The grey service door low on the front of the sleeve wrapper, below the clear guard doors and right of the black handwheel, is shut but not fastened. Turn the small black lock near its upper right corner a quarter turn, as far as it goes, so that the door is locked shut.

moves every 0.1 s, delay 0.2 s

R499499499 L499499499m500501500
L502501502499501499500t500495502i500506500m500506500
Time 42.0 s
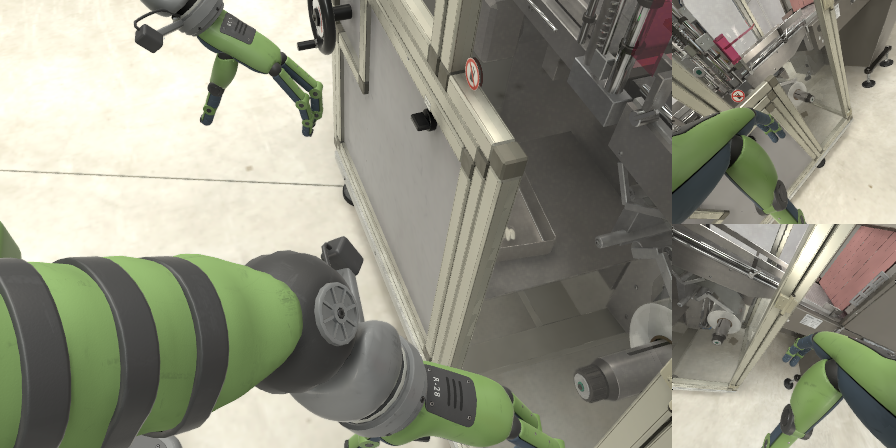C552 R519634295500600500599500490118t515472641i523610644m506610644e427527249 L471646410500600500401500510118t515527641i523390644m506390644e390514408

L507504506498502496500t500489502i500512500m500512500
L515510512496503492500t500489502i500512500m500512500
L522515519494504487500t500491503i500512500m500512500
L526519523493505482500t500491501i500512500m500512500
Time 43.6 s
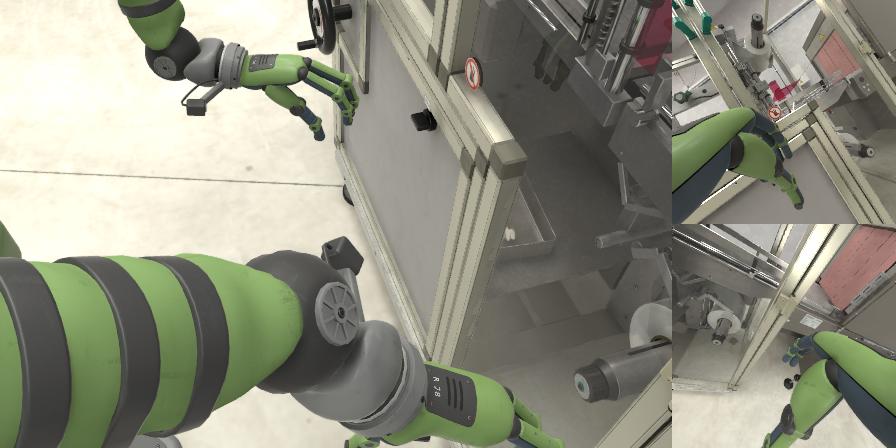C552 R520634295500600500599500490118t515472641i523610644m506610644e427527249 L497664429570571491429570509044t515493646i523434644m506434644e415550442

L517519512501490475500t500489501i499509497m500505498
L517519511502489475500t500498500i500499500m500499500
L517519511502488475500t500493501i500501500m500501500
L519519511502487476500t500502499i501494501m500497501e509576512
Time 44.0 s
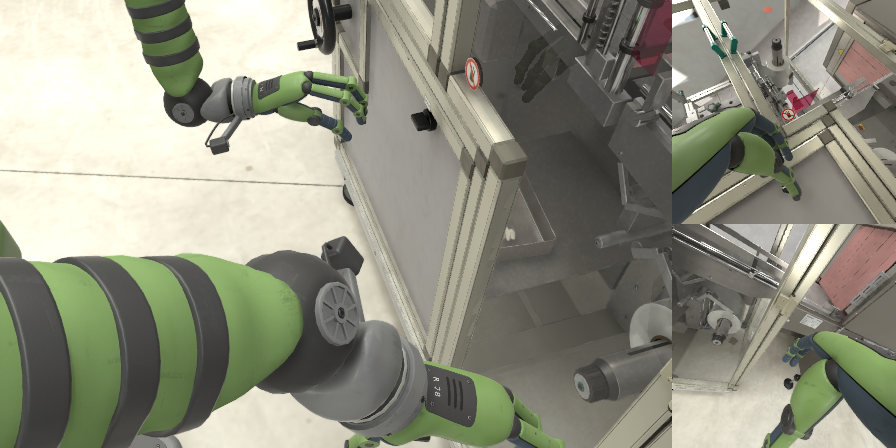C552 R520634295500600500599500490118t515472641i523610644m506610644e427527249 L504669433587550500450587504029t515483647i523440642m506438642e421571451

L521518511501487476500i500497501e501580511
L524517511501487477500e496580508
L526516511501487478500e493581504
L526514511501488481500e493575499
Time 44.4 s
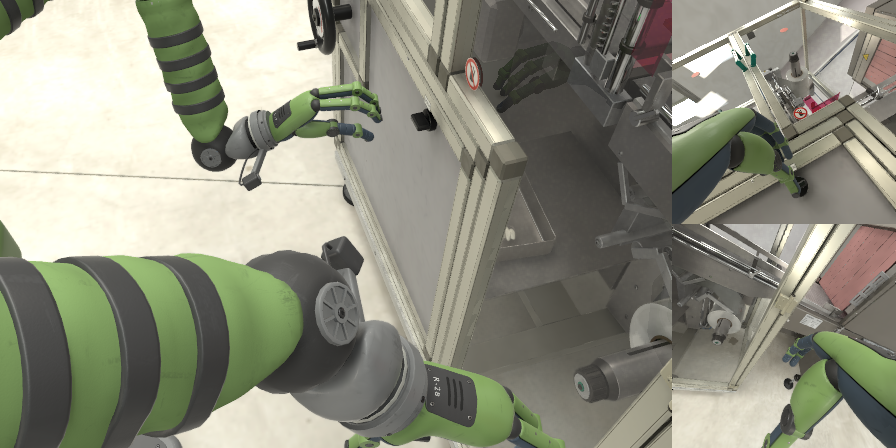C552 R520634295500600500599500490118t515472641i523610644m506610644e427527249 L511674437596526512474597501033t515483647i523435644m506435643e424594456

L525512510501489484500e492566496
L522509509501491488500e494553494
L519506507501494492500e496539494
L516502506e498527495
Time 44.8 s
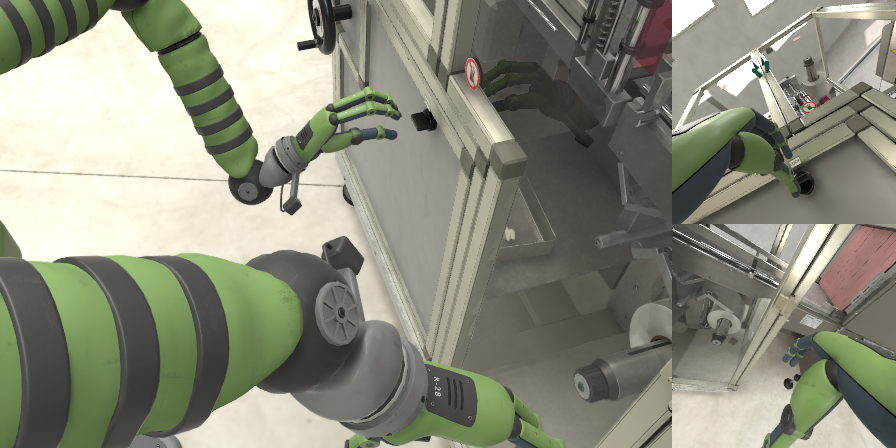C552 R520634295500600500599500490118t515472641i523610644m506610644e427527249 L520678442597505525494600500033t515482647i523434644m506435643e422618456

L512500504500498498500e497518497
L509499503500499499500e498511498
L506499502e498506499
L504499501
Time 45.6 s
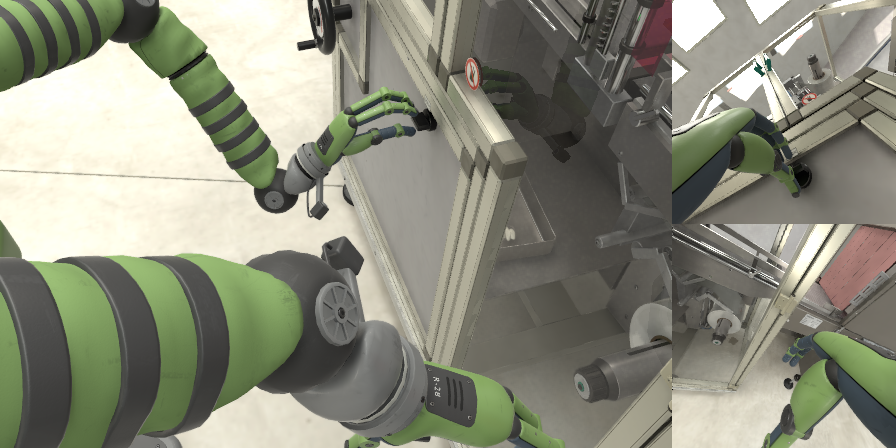C552 R520634295500600500599500490118t515472641i523610644m506610644e427527249 L526679445596500530500600500033t515482647i523434644m506435643e420630455

hold
L499497498
hold
L498497498
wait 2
L499498500
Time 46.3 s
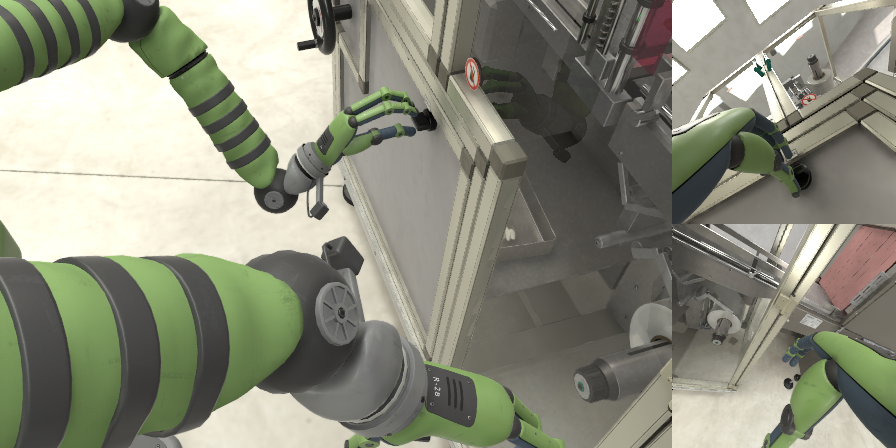C552 R520634295500600500599500490118t515472641i523610644m506610644e427527249 L526678444596500530500600500033t515482647i523434644m506435643e420630455

hold
L500498500t500496500i500504500m500503500
L502499499t500495500i500506500m500504500
L504499499500501500500t499495500m500505500
L506500499t499495500i500506500m500504500
L506500499t500495500i500506500m500504500
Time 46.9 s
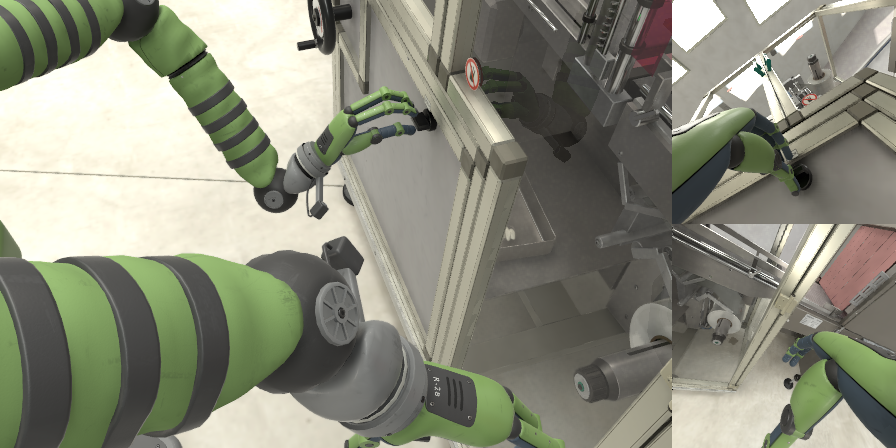C552 R520634295500600500599500490118t515472641i523610644m506610644e427527249 L526678445596500530500600500027t515480647i523437644m506437643e420630455

L505500499t500495500i500506500m500505501
L505500499t500495500i500506500
L504499499t500501500i500506500m500505500
L504499499i500506500m500506500
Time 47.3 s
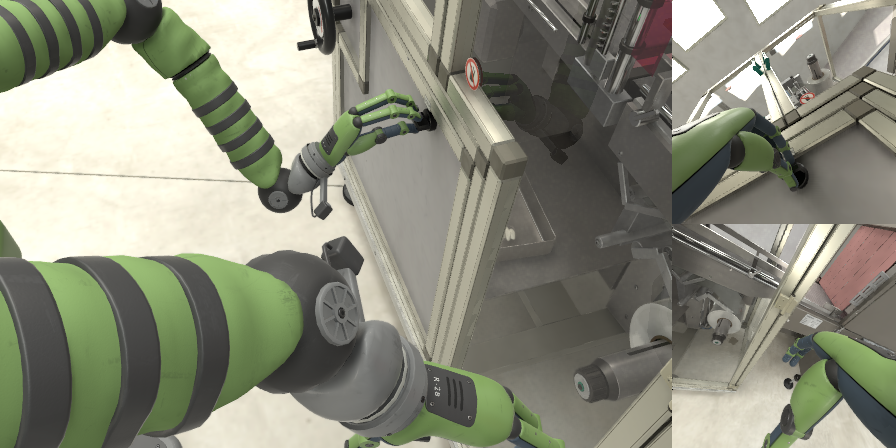C552 R520634295500600500599500490118t515472641i523610644m506610644e427527249 L528679444596500529500600500015t515474647i523445644m506443644e422631454

L502498500501501500500i500501499m500506499
L501499500503501501500m500506500
L501500500508500502500t501491500i499507497m500502498
L501500499515500505500t502476499i497516494m500506496
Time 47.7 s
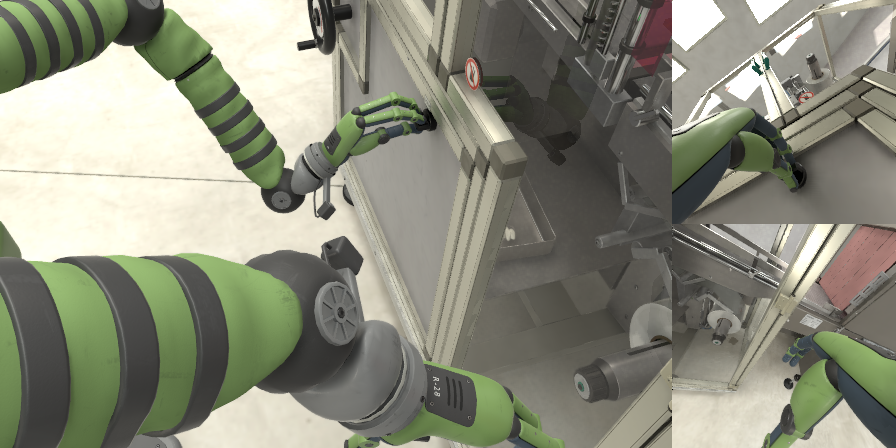C552 R519634295500600500599500490118t515472641i523610644m506610644e427527249 L529679444596500528500600500013t514476646i523448644m506448644e422631454

L501500499526500508500t503462496i495523490m500510494
L500499499536500511500t503461495i494524488m500511494
L501499499545500513500t502462494i495526486
L501498499549500515500i495527486
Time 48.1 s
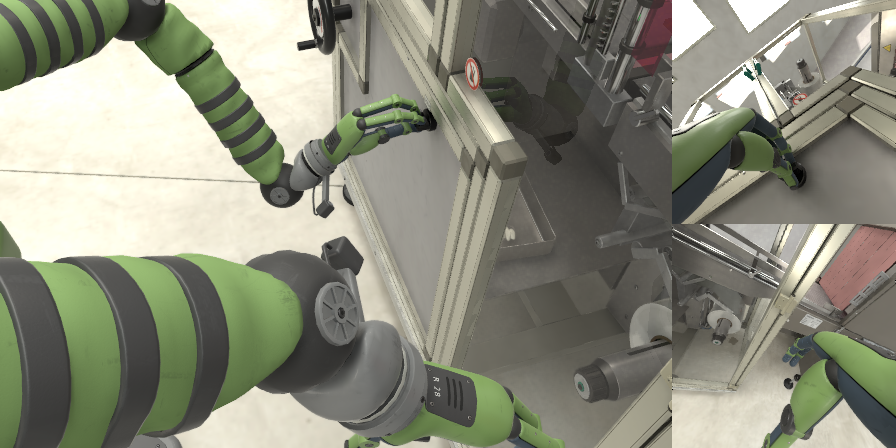C552 R519634295500600500599500490118t515472641i523610644m506610644e427527249 L529679444596500528496599513009t515473647i523448645m506449643e423628454

L501499498552500516500i491525487
L501499499552500516500e511446498
L501499499553500516500
L501499499553500517500
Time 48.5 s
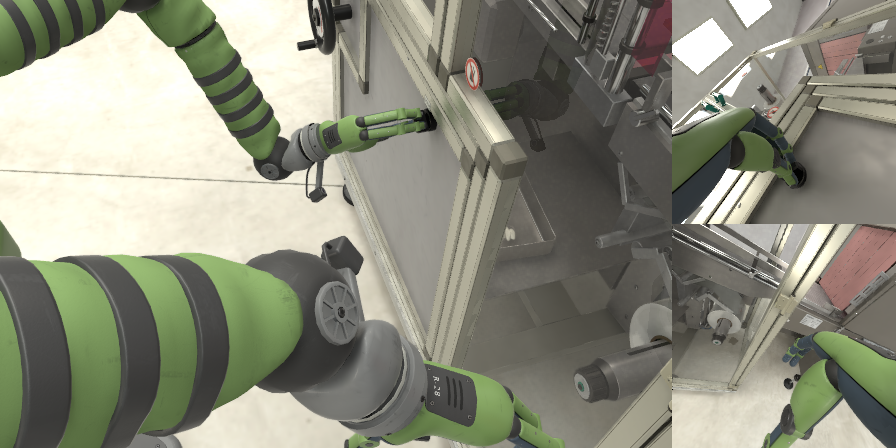C552 R519634295500600500599500490118t515472641i523610644m506610644e427527249 L529679444596499528484580558008t515472647i525449645m507449643e427615454

L501499499553500517500
L501499499553499517500
L501499499553499516500
L501499500552499516500
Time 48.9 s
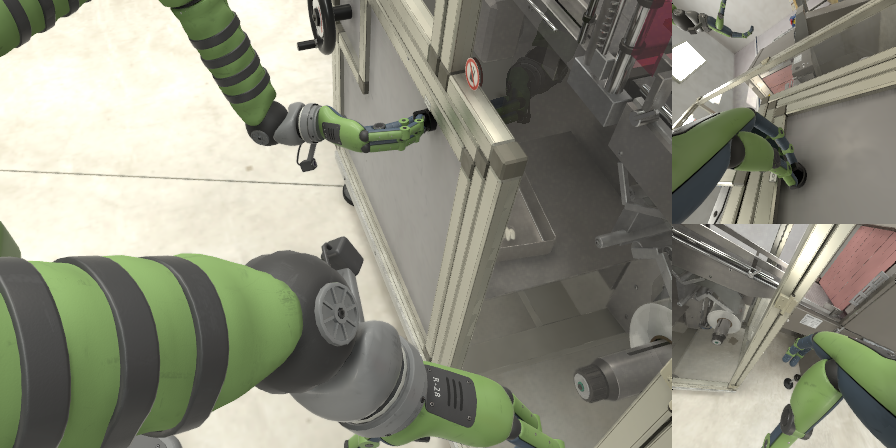C552 R519634295500600500599500490118t515472641i523610644m506610644e428527249 L529679444596499528473527593008t514472647i526450644m507449643e432594451

L501499500548500515500t505462494i492523488
L500500500543500514500
L500500501533499511500m499507497
L501499500523499507500t500462494i496526486
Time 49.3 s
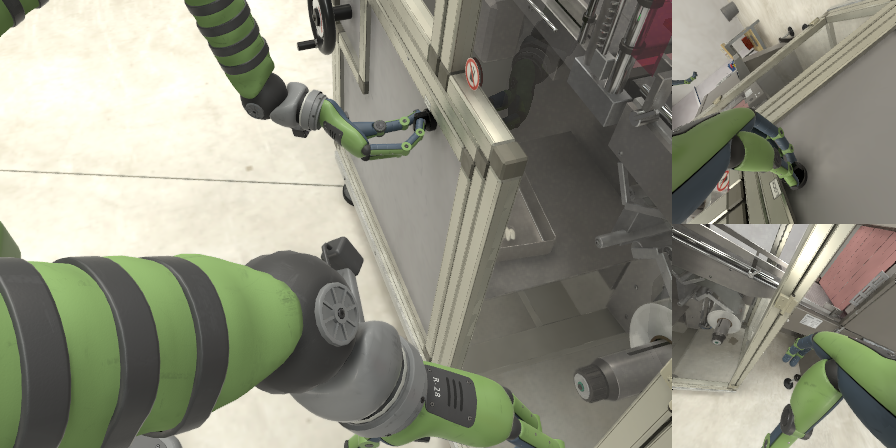C552 R519634295500600500599500490118t515472641i523610644m506610644e427527249 L529679444596499528473478594008t517473647i525449645m507451643e435582446

L501499500513499504500
L501499501
Lt495462493i495526486m499503498
hold
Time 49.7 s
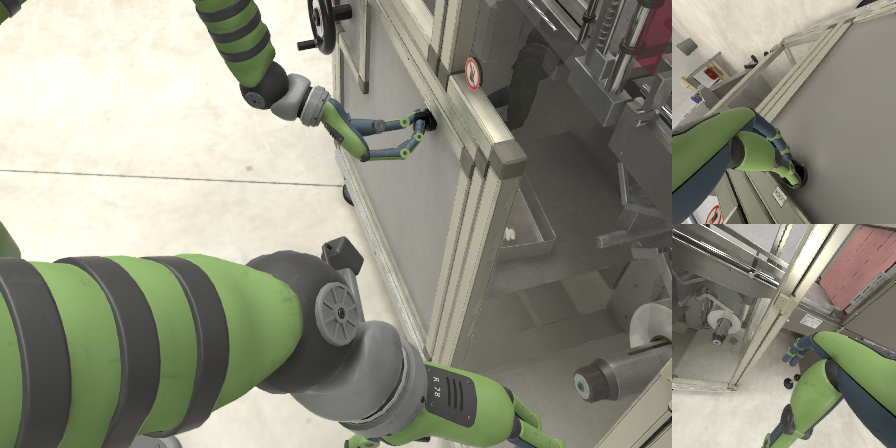C552 R519634295500600500599500490118t515472641i523610644m506610644e428527249 L529678443596500527477449583007t521473648i524447645m506454642e437574442

Lt493462493m500501499
Lt496464494i496525487
L500500501t497483499i499513495m500501500
Lt501501500i501500500m500501500
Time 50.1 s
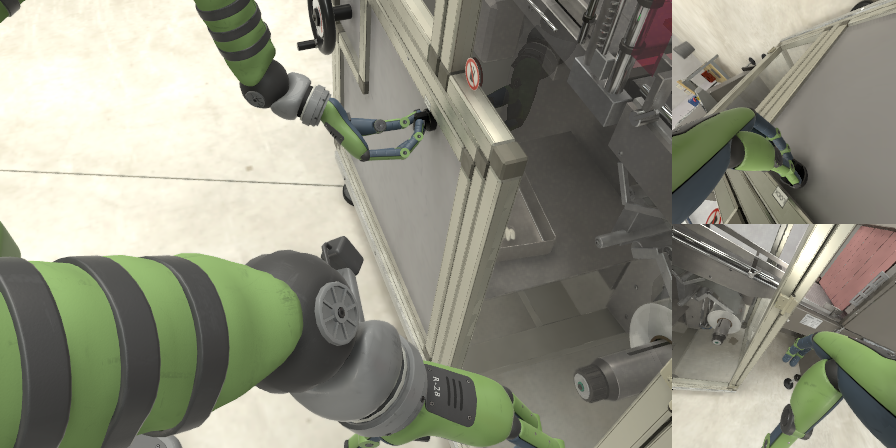C552 R519634295500600500599500490118t515472641i523610644m506610644e428527249 L529679444596500527477448582007t520472647i522446645m506454642e437574442

L499499499t502502500i502499500m500501499
L498500500t501502500i501499500m500499499
L494500499t500501500i501498499m500498499
L489499498t500503500i501497500m500497500e495499503
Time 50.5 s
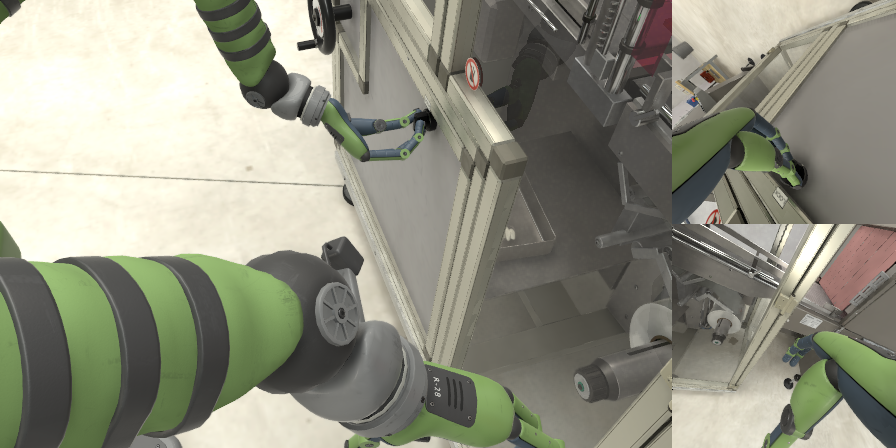C552 R520634295500600500599500490118t515472641i523610644m506610644e427527249 L529679444596500527477448582011t521475647i521444646m506453642e437573441

L481499495t497511500i500489499m500485502e492497505
L473498492t496516499i500483498m500483502
L466498489t496520498i500479497m500482501
L461498488t497513498i501488499m500484501
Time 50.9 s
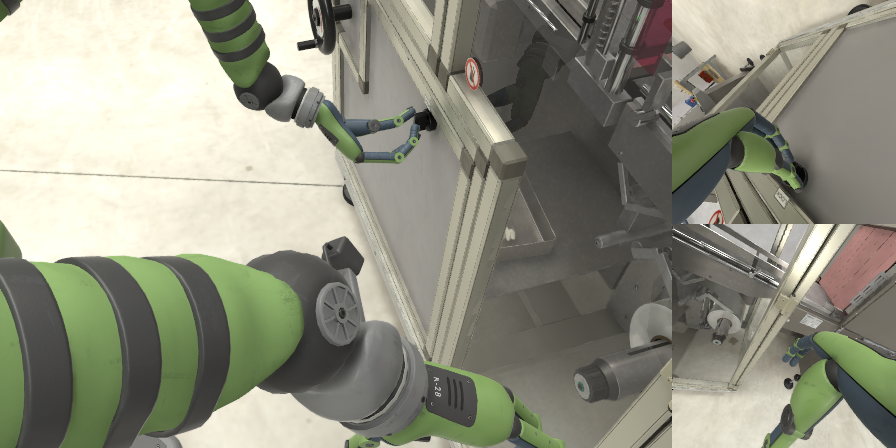C552 R520634295500600500599500490118t515472641i523610644m506610644e427527249 L526679443596500528476447582026t520482648i522437645m506444643e436573442

L461499489t498506498i501497500
L465499489t498499500
L472499491t499498500
L480499494
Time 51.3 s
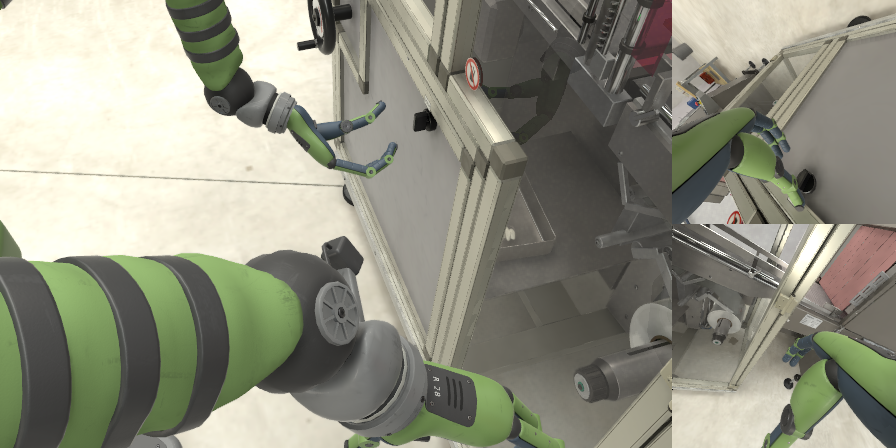C552 R519634295500600500599500490118t515472641i523610644m506610644e427527249 L515679440596500528476447582058t516497645i523422643m506425644e433570444

L487499496
hold
hold
hold
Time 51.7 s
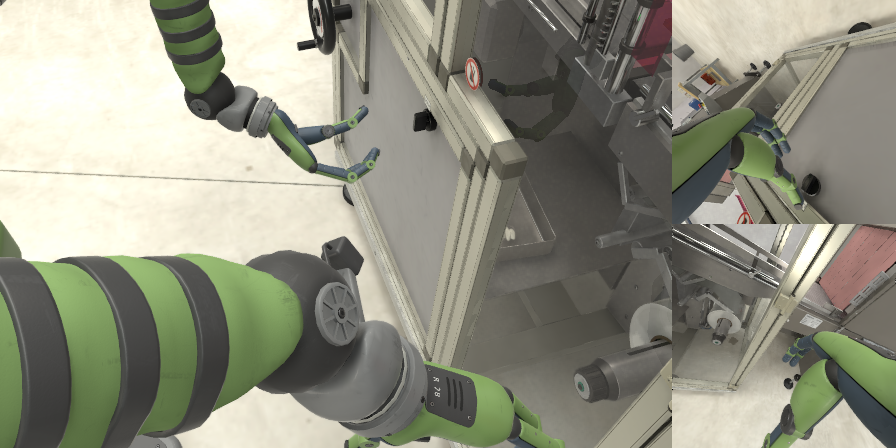C552 R519634295500600500599500490118t515472641i523610644m506610644e427527249 L509679438596500528476447581056t515495646i523424644m506424644e431569445

hold
hold
hold
hold
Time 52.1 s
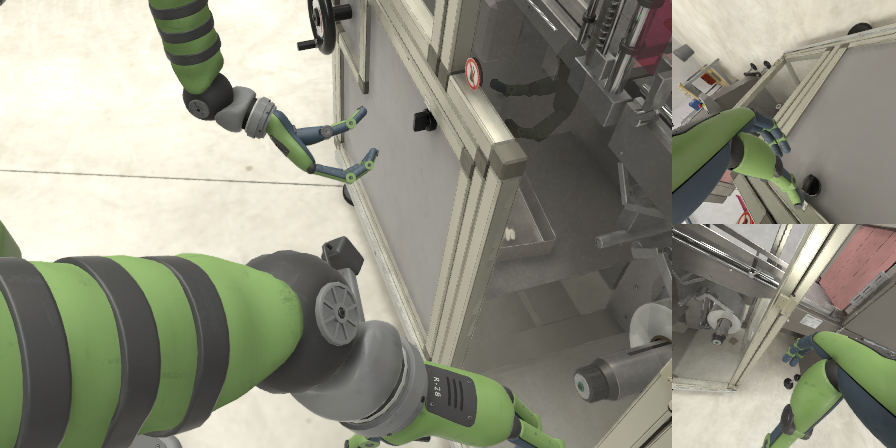C552 R520634295500600500599500490118t515472641i523610644m506610644e427527249 L508679438596500528476447582056t515495646i523424644m506424644e431569445

hold
hold
hold
hold
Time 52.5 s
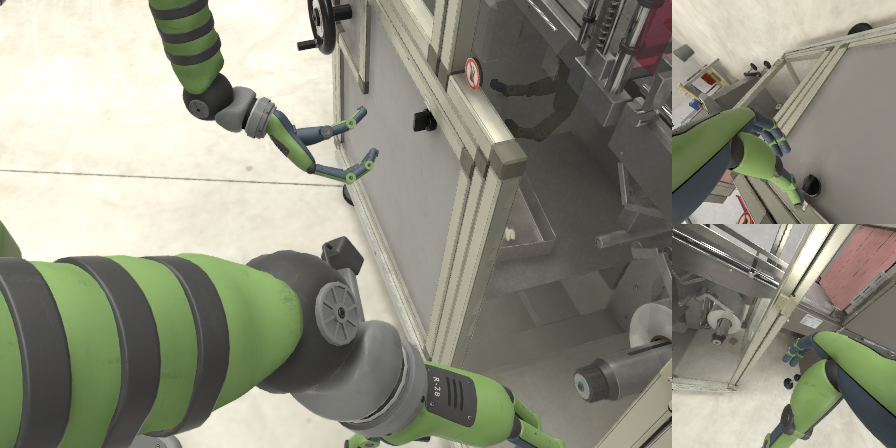C552 R520634295500600500599500490118t515472641i523610644m506610644e427527249 L508679438596500528476447582056t515495646i523424644m506424644e431569445

done
